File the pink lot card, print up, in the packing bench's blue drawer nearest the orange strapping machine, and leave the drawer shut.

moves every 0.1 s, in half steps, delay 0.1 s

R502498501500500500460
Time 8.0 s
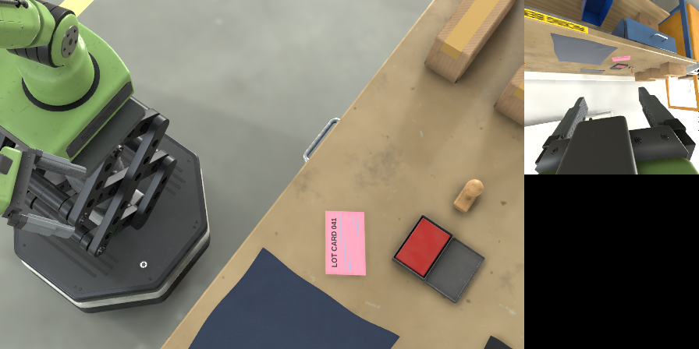C567 R429781355586550489506511599094e388715397

R508502506494496502460
R516510512485492505460
R527520519471486507500
R537528527459478510460
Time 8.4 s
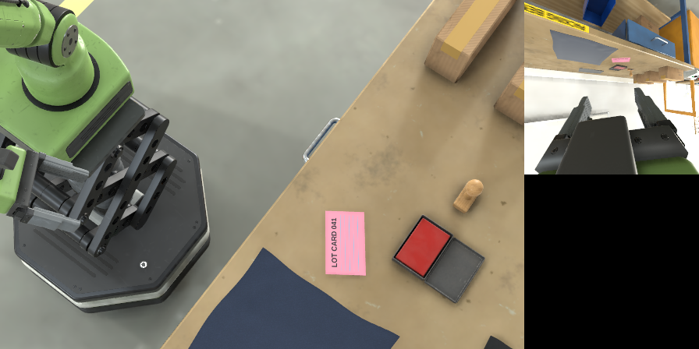C567 R432784357585551489500522598065e390714398

R543534525452474514472
R542534517452474514500
R541534511452474512500
R541534505452474512500
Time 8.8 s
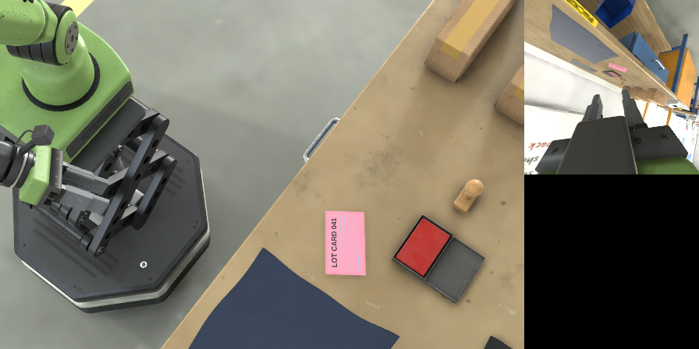C567 R440791361583553486480553583037e395713399

R543534498450474513500
R543532489450474515500
R544534487452474514500
R550534485452474514500
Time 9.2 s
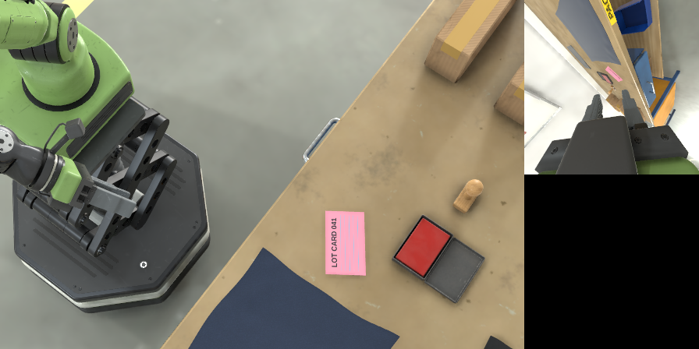C567 R449799359581555482461575554037e399715394

R556534485452474514500
R561532488453472516500
R567532493453472516500
R573532499453472516500
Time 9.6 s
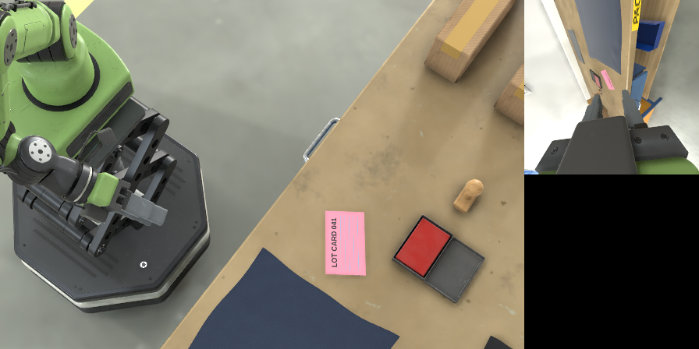C567 R462806356579557479445582516037e408718388

R577534506453474516500
R582532515453472516500e557516489
R585532525453472518500e563514496
R587532533453472518500e575514505
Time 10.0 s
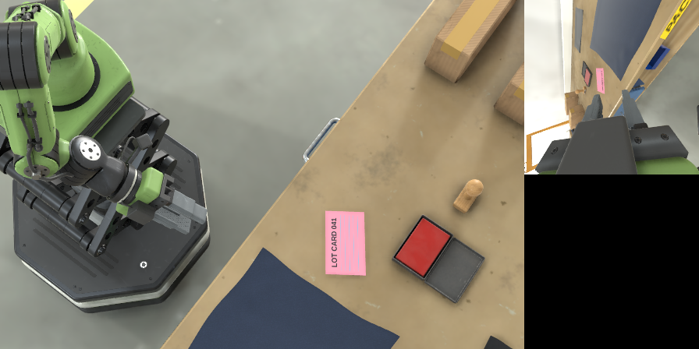C567 R479814359577559476436574476037e420722386

R586532543455472518500e581514513
R582534553456472519500
R578532560456472519500
R572532566456472519500
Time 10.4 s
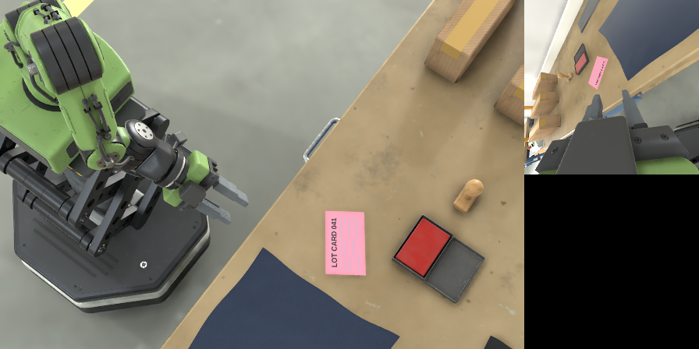C567 R496821369575560472437552442037e438725390

R561534572456470519500
R551534574456470521500
R541534575456472521500
R535532575456472521500
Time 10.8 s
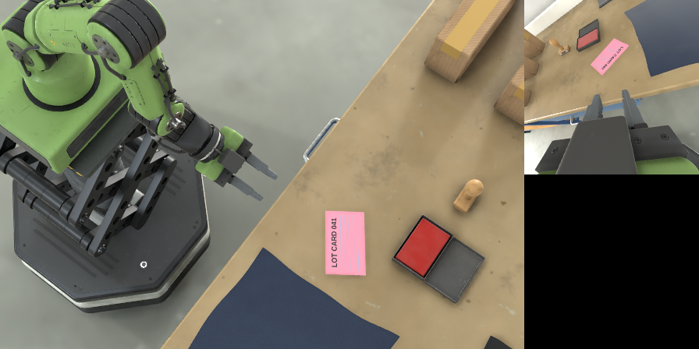C567 R507829384572562469447520417037e457729407

R524532572459470523500
R514532567459470523500
R506534563459472523500
R501534560457472523500
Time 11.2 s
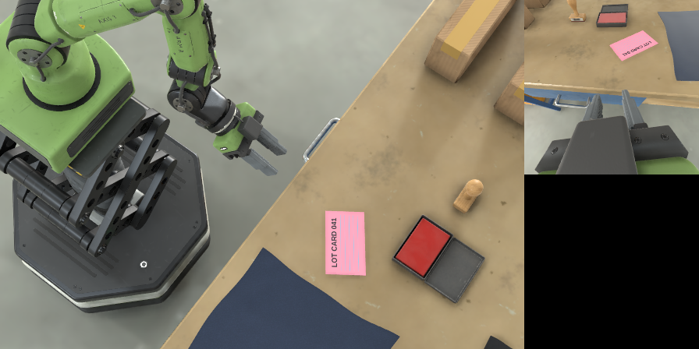C567 R511836399570563466467486406037e470736434

R497534553457472523500
R493536548457470523500
R499538544459470525500
R509540545459470525500
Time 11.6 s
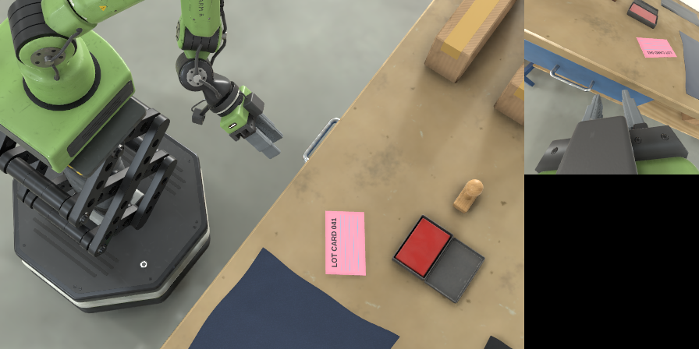C567 R511844411567564462494454411037e475749458

R519542544459470525500
R527544542461470524500
R538548543462470526500
R550550543462470526500
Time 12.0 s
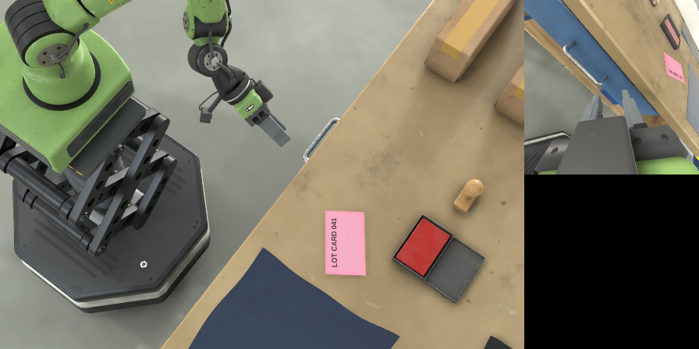C567 R517854420565564458522432430037e474759470

R557550546462470526500
R557548544466472525500
R547538538473476521500
R533524526481484514500
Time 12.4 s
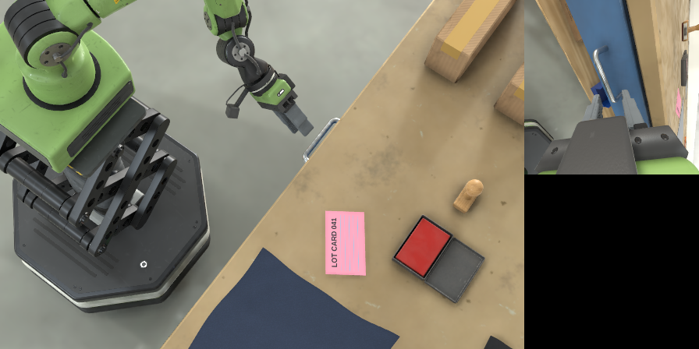C567 R529864429562564455547424456037e474769475

R519512513490490509500e502516501
R507504504e505508494
Re503502495
R500498500500500500500
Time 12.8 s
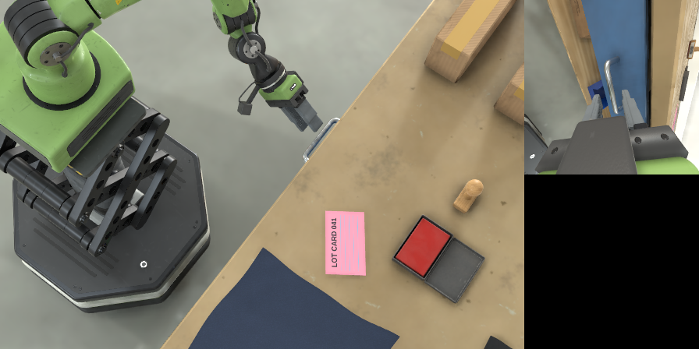C567 R531866431561565454552424462037e475771475

R498498501
hold
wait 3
R498496499
hold
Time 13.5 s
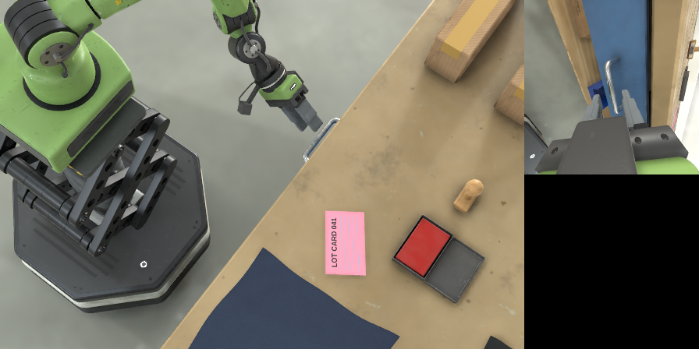C567 R531866431561565454552424462037e474771476

hold
R499498498
hold
R501500496
R508508491
R516516485
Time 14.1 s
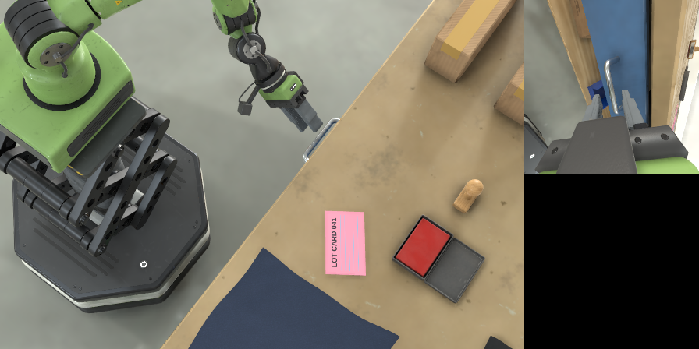C567 R532867430561565454552424462037e475772475

R521524479
R522526477
R521522479
R516516485
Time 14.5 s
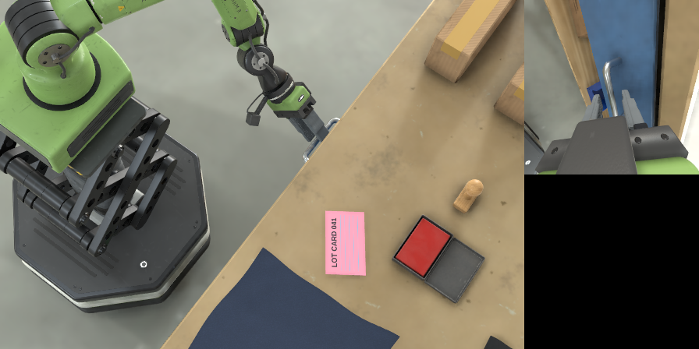C567 R537873426561565454552424462037e478778471

R508508493
R501500498
hold
R498498499500500500462
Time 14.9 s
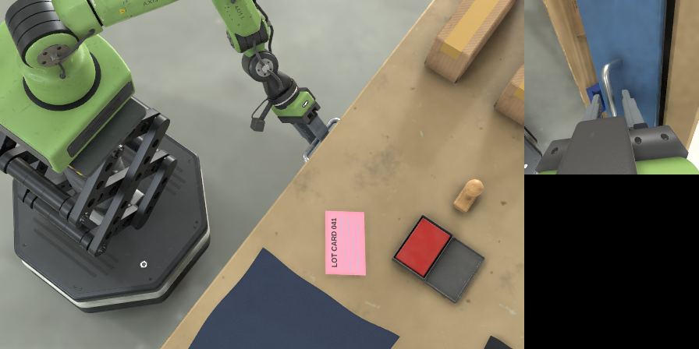C567 R538874425561565454552424462037e478780470

hold
hold
hold
hold
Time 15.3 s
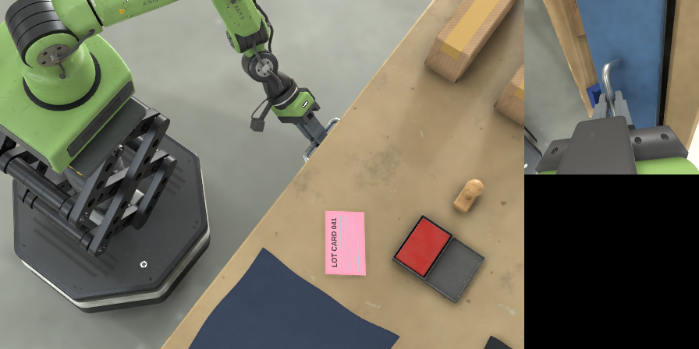C567 R538874425561564454552424462012e478780470

R498498501
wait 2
R484498511
R466498525
R442498544502500501500
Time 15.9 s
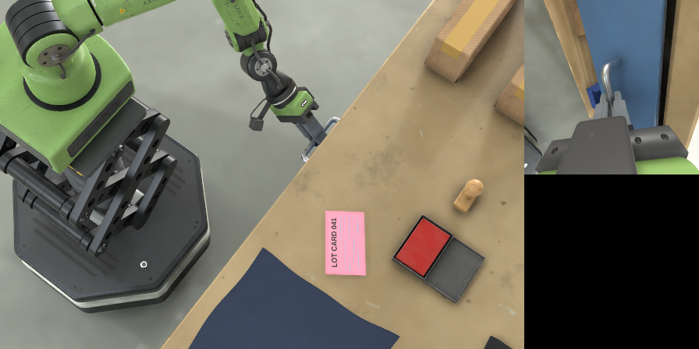C567 R535874427561564454552423462012e477779472

R427498555
R416498562503502503500
R415498565504502505500
R415498565
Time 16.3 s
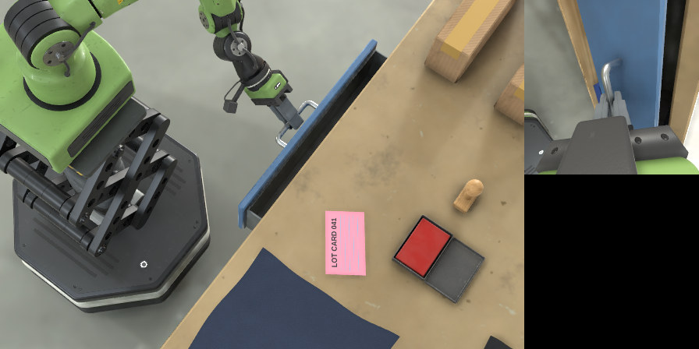C567 R519874439560566455553425461012e470777484

R415498565503500503500
R414498567505500503500e453488552
R416498567506500505500
R417498564
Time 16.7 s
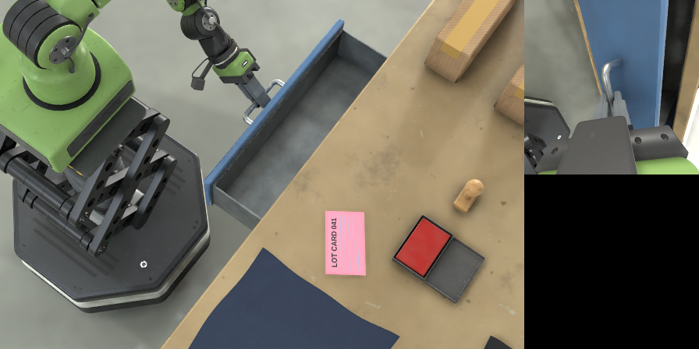C567 R501874452558568456555427460012e459776495

R419498564505500503500
R424498560505500503500
R434498553505500503500
R453498539
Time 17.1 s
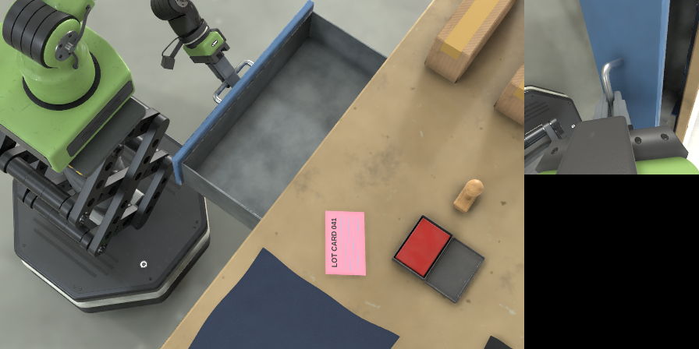C567 R485874464557570456556428459012e447774505

R469498528
R486498515
hold
R501498504
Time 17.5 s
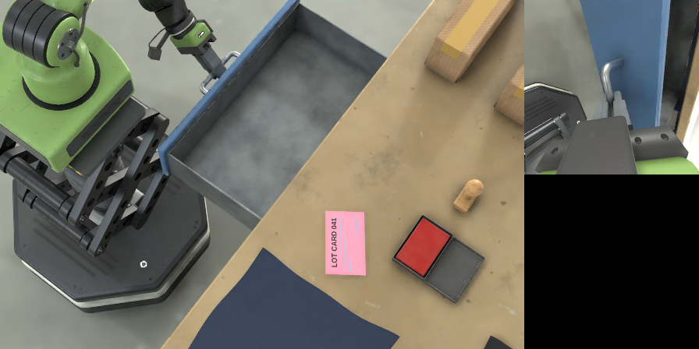C567 R481874467557570457557428459012e443774507

hold
R501498504504500501524
hold
hold
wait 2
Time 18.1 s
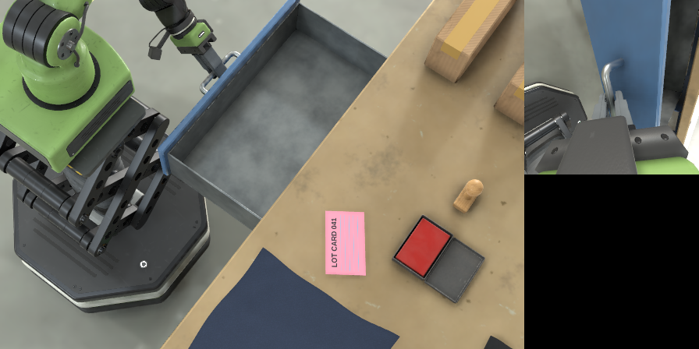C567 R481874468557571457557429458030e444774506

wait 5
R501498498
hold
hold
hold
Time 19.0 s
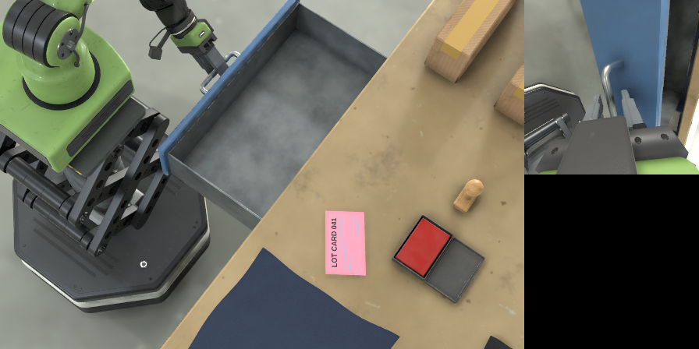C567 R481874468557571458557429458036e444773506

R488480508
R475458516499502498500
R477426513503512491500
R490402503508526483500
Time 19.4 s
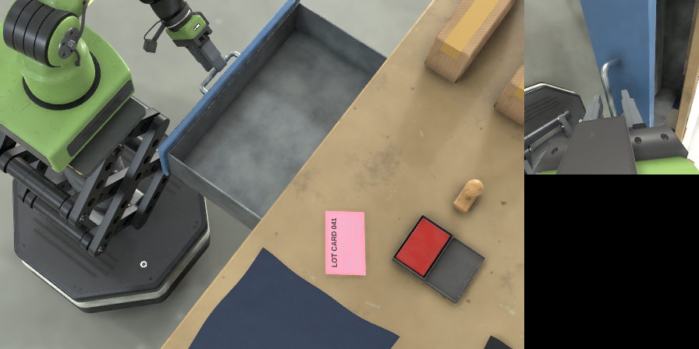C567 R478866470557570457554428455036e439766507

R507390488510536478500
R520392469511542474540
R535410444510546472540
R548430423512548469540
